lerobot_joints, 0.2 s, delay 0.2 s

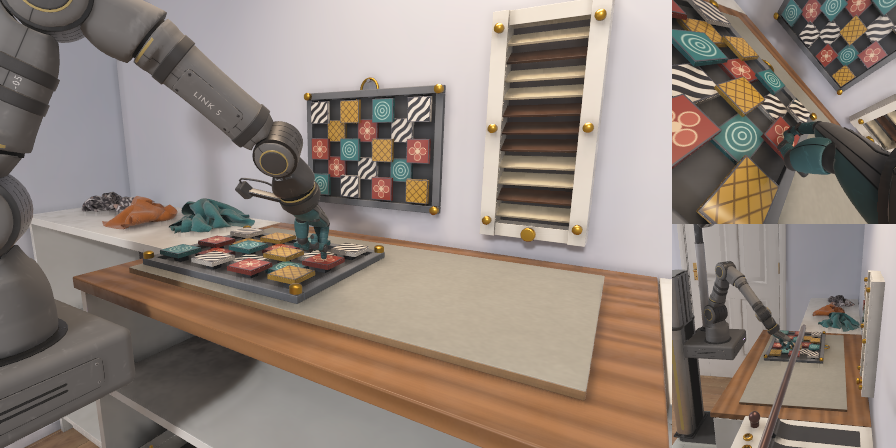R joints 31 16 -2 115 42 27 -67, 456 -181 48, -7 0 -100, 100 0 -7, 0, tips 28 66 79, 25 95 101, 5 34 54. Torso joints 478. Base. Camera -126 -616 270, 82 54 -21, 55 -84 -1
{"j1.pos": 31.1, "j2.pos": 16.4, "j3.pos": -1.6, "j4.pos": 114.6, "j5.pos": 42.3, "j6.pos": 26.9, "j7.pos": -67.2, "grip.pos": 0, "thumb_x.pos": 27.6, "thumb_y.pos": 66.0, "thumb_z.pos": 79.0, "index_x.pos": 25.0, "index_y.pos": 94.5, "index_z.pos": 100.9, "middle_x.pos": 4.6, "middle_y.pos": 33.7, "middle_z.pos": 54.1, "t1.pos": 477.9, "forward.pos": 0.0, "left.pos": 0.0, "turn_left.pos": 0.0}

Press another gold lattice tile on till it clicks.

{"j1.pos": 33.8, "j2.pos": 2.0, "j3.pos": -6.3, "j4.pos": 128.6, "j5.pos": 40.5, "j6.pos": 31.2, "j7.pos": -72.0, "grip.pos": 0, "thumb_x.pos": 27.7, "thumb_y.pos": 66.2, "thumb_z.pos": 79.4, "index_x.pos": 24.6, "index_y.pos": 91.8, "index_z.pos": 102.3, "middle_x.pos": 4.6, "middle_y.pos": 33.3, "middle_z.pos": 54.4, "t1.pos": 477.7, "forward.pos": 0.0, "left.pos": 0.0, "turn_left.pos": 0.0}
